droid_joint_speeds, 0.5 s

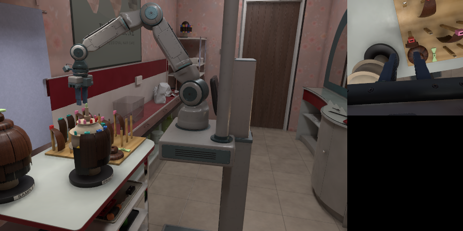R joints 12 28 30 99 -17 56 34, 566 93 1089, 4 -1 -100, -17 -99 0, 29. Torso joints 597. Base. Camera -76 1142 1355, 19 -94 -27, -98 -20 2

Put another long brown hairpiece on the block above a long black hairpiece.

[0.05, 0.51, -0.09, -0.62, -0.14, 0.09, -0.40, 0.73, 0.000, 0.000, 0.000, 0.000]
